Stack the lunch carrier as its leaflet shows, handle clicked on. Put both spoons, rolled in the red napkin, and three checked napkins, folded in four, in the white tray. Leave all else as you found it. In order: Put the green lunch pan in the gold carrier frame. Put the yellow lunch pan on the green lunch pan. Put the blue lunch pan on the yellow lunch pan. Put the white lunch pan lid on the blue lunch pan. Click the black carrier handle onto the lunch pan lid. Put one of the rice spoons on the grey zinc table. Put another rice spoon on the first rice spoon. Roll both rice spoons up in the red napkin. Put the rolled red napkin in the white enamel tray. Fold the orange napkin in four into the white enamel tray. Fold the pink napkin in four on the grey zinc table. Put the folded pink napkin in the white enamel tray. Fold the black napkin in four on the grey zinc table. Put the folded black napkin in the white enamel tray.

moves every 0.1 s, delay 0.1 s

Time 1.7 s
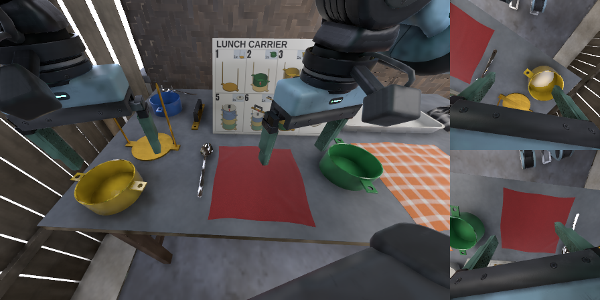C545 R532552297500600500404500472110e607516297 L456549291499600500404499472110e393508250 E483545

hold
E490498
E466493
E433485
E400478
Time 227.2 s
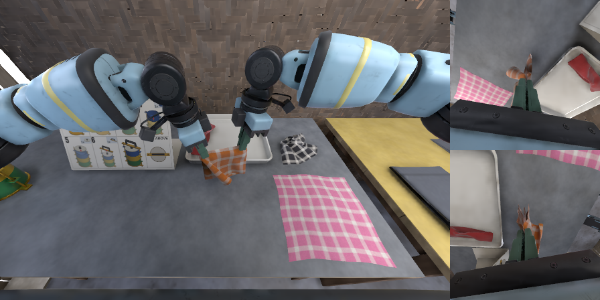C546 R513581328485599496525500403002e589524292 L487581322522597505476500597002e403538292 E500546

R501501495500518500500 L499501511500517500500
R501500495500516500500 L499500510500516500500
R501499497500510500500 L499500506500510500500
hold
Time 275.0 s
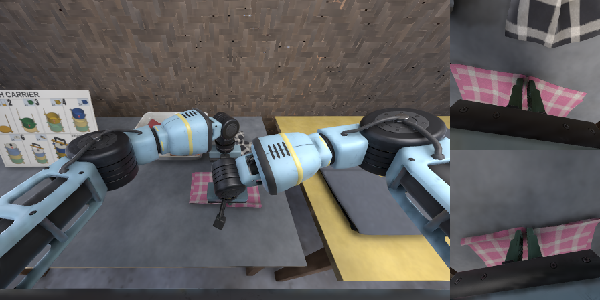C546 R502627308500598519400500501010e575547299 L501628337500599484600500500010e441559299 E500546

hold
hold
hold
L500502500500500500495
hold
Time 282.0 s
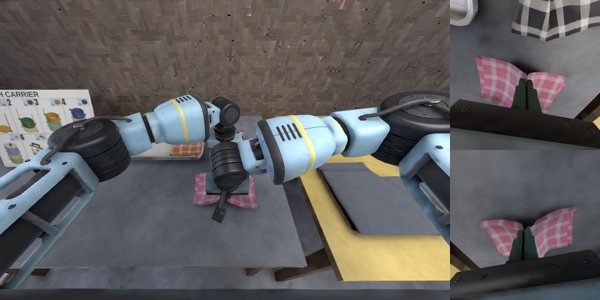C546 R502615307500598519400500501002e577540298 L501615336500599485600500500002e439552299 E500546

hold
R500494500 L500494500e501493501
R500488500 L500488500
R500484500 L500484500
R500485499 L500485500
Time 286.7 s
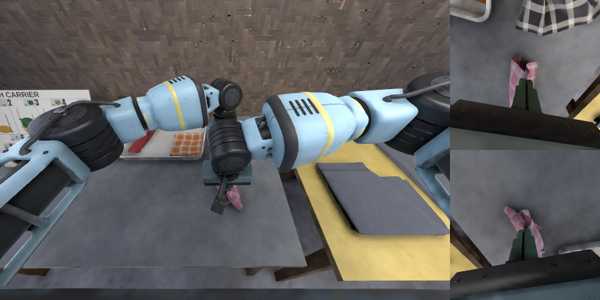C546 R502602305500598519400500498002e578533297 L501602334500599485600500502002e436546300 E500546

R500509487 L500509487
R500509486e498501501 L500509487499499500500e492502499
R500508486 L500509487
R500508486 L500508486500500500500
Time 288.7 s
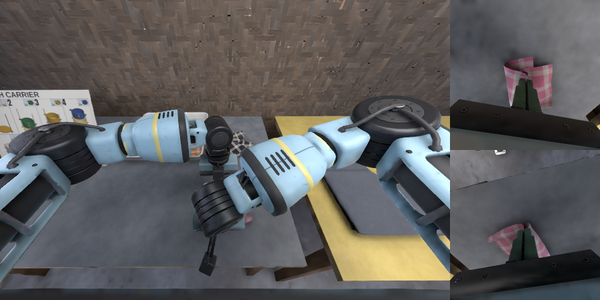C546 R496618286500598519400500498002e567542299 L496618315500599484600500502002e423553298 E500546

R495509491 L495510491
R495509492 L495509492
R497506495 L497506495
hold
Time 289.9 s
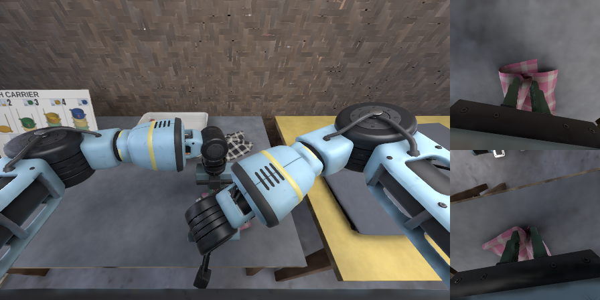C546 R494622282500598519400500498022e563545299 L493623311500599484600500502022e420555297 E500546

R500493499 L500492500
R499489499500500500503 L499489499500500500503
R499488499 L499488499
R499489499 L499488500
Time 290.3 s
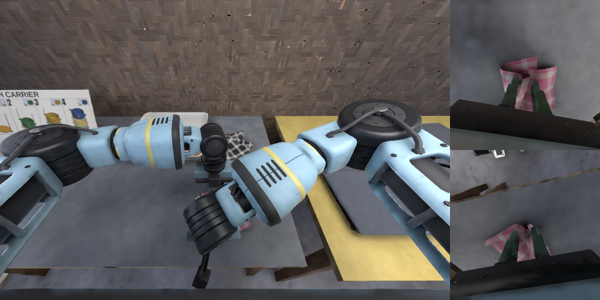C546 R494619282500598519400500498025e563543299 L493619310500599484600500502025e420554297 E500546

R499489500 L499488500
R505488502499497500503 L494488501501498500504
R515487505498493500500 L486485504502493501500
R523488508498490499500e529486497 L480483507502490501500
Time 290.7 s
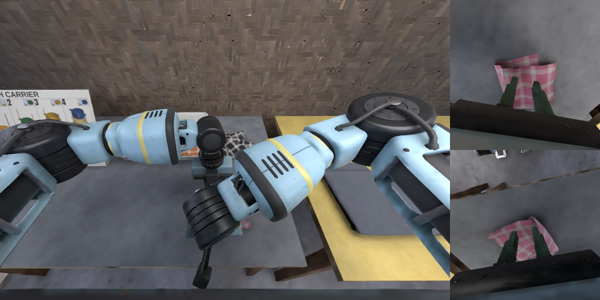C546 R497613282499598518400500493028e568540299 L490613311501599486600500507029e416551297 E500546

R525488509498489499500 L477482508503489500500
R524488509498489499503 L477483508503489500505
R525488509497489499500 L477483507503489501500
R525487510497489499500 L477482508503490501500
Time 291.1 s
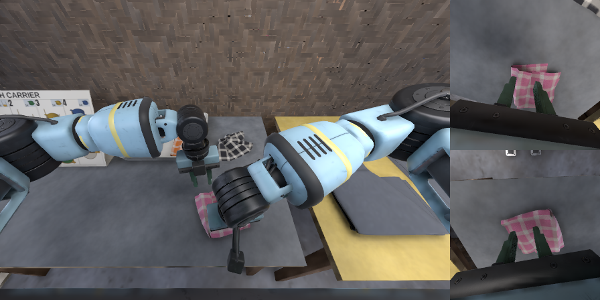C546 R507609287497599514403501477031e582535297 L481606315502600491597500523034e407546294 E500546

R525487509498489500500 L477483508502490501500
R524487509498489500503 L482487506502492501500e484489493
R525487509498489499500 L491493503501496500500
R525488509498489498500e529490487 L498498501500499500503
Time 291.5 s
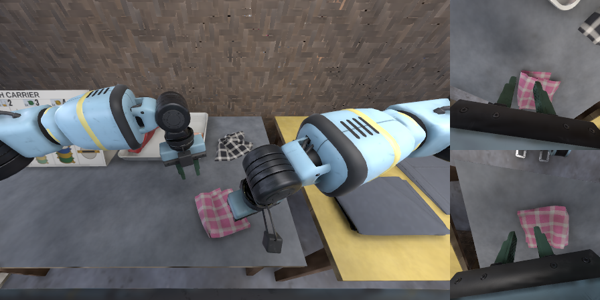C546 R518603290496599510408500461034e596532292 L473600317503600494594500533034e401542291 E500546

R525487509498489499500
R519491507498492499500
R510496503
R502499501500499500503
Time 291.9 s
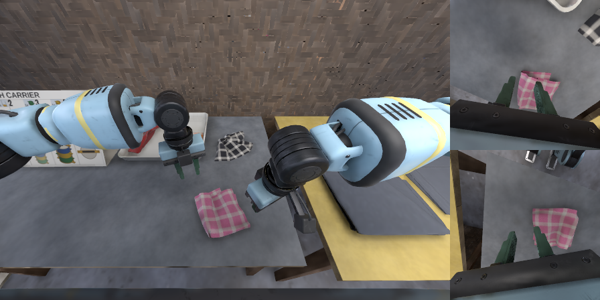C546 R526599293496600508413500451034e604530287 L473600317502600493594500534037e401542291 E500546

hold
hold
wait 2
R509500502497502498500 L507508501501498500497
R519500503495503497497 L514516502502496501500
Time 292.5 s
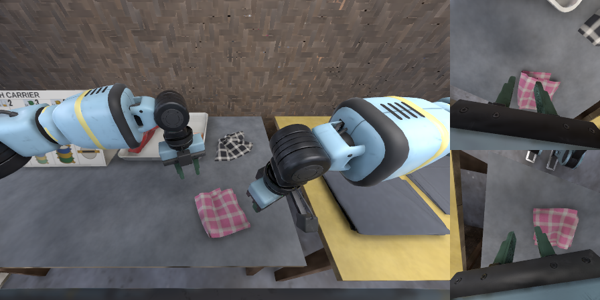C546 R526599293496600507413500451037e605531287 L474601318502600494594500534037e402543292 E500546

R524500503495503497500 L517520503502496501500
R523500502495503498500 L517519503502496501500
R514500501 L516520502502496501500
R505500501499501499500 L515519503503496501500
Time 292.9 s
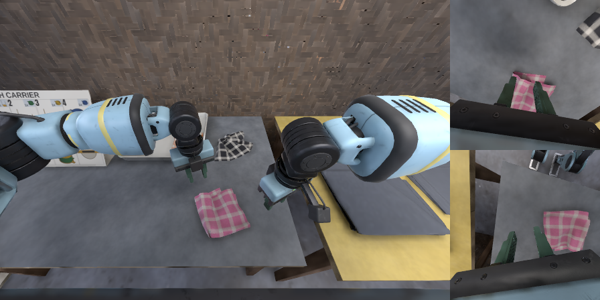C546 R535599294499600500411499455034e612532283 L480609319501600496592500540034e408547295 E500546

R500500500 L515519503502496501497
L515519503502496501497
L514522500
L511523497
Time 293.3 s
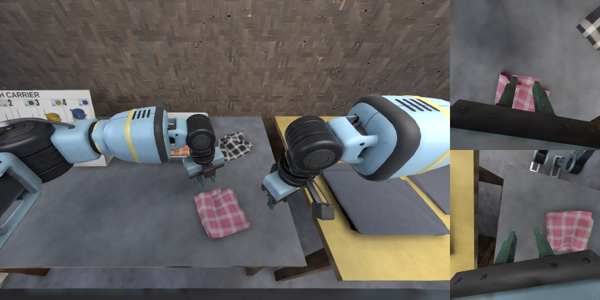C546 R536599294500600500411500455034e611531283 L486616320500600499590500544031e414550296 E500546

L505518497
L501511499
L500508500e501500501
L500507500
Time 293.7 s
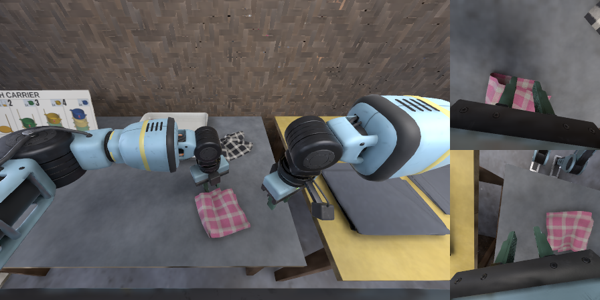C546 R536599294500600500411500455034e611532283 L489624319500600500589500545031e417555297 E500546

L500506500
L500506500
L500508500
L500507500
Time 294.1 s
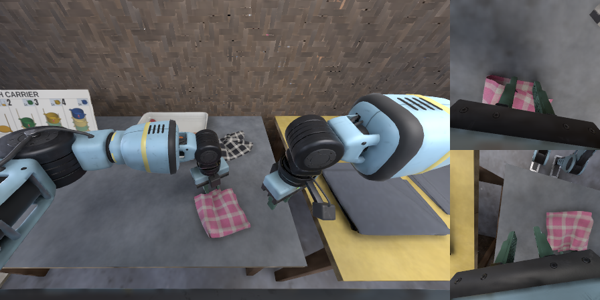C546 R536598294500600500411500455034e611531283 L489627318500600500589500545031e417555297 E500546

L500504500
hold
hold
L500502500
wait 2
L500502500500500500494
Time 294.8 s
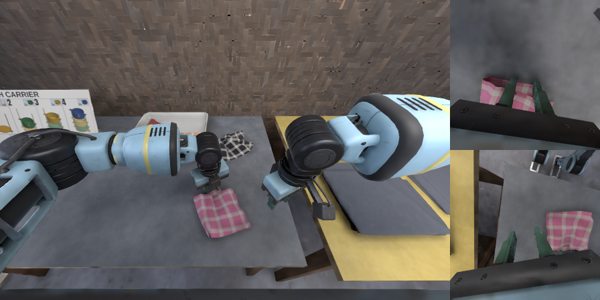C546 R536599294500600500411500455034e611531283 L489628319500600500589500545031e417556297 E500546

hold
hold
hold
L500502500500500500495
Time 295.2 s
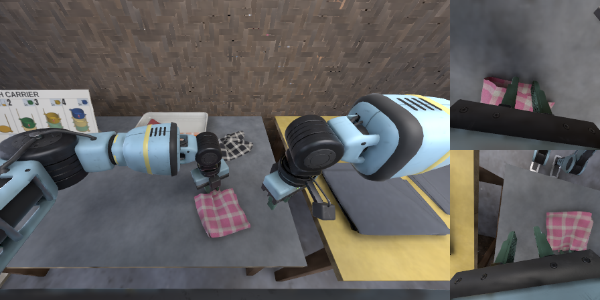C546 R536599294500600500411500455034e611531283 L489628319500600500589500545025e417556297 E500546

hold
hold
hold
L499502500500500500494
hold
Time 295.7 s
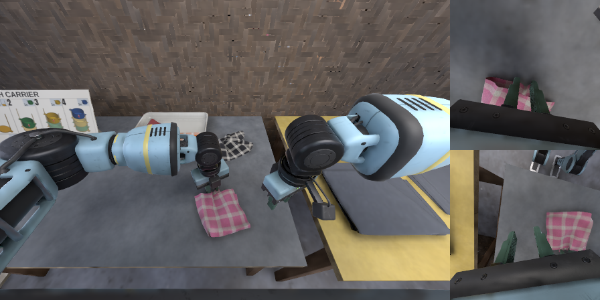C546 R536599294500600500411500455034e611531283 L489628319500600500589500545014e417556297 E500546

hold
hold
L500502500500500500496
hold
hold
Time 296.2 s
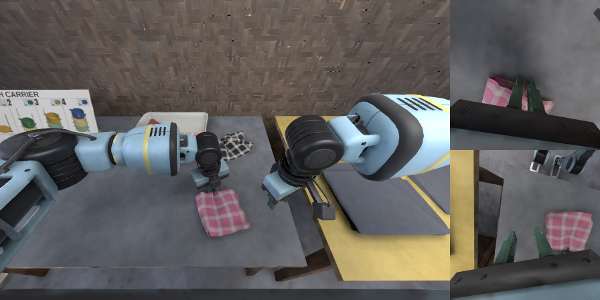C546 R536599294500600500411500455034e611531283 L489628319500600500589500545010e417556297 E500546

hold
L499502499500500500496
hold
L500502500500500500505
hold
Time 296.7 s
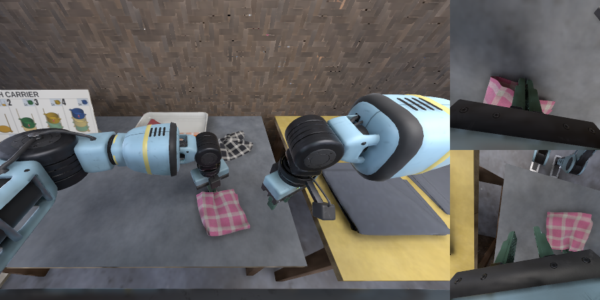C546 R536599294500600500411500455034e611531283 L489628319500600500589500545005e417556297 E500546

L500502500500500500495
hold
hold
hold
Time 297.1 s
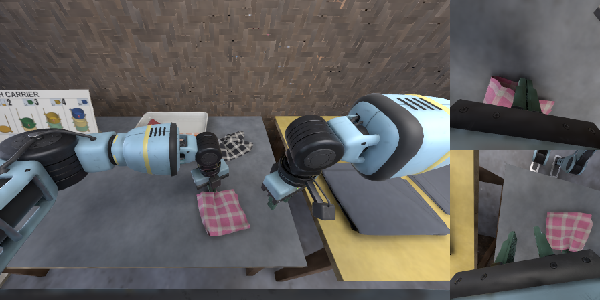C546 R536599294500600500411500455034e611531283 L489628319500600500589500545001e417556297 E500546

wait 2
L498500501
L498497503
L498495505
L498494505
L497494505
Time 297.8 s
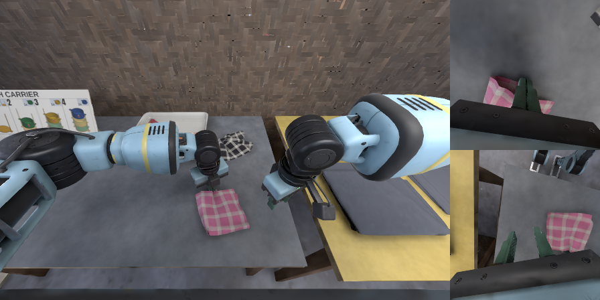C546 R536599294500600500411500455034e611531283 L489626320500600500590500545001e416555297 E500546

L496493505500498500500
L495493506500493500500
L493493507500487500500
L491493508500484500500
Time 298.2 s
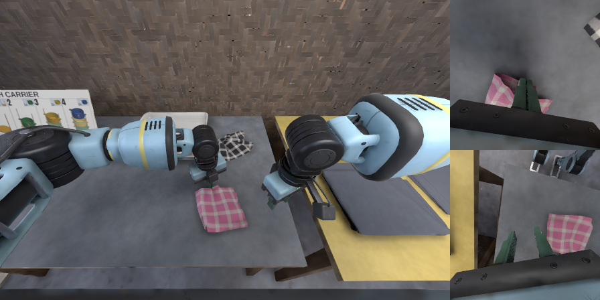C546 R536599294500600500411500455034e611531283 L487624322500600500586500551001e415554296 E500546

L490493508500484500500
L490494508500484500500
L491494508500483500500
L491494507500483500500e495494499
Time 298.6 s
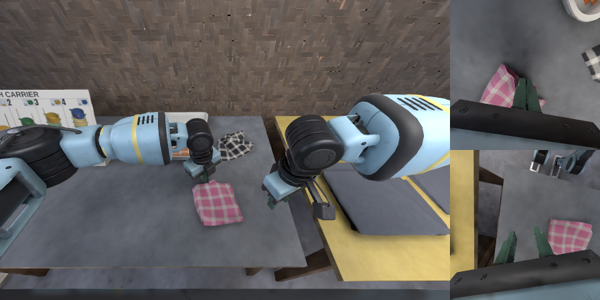C546 R536599294500600500411500455034e611531283 L483621326500600500571500570001e412553296 E500546

L491494506500484500500
L490495505500483500500
L490496503500483500500
L490496501500483500500
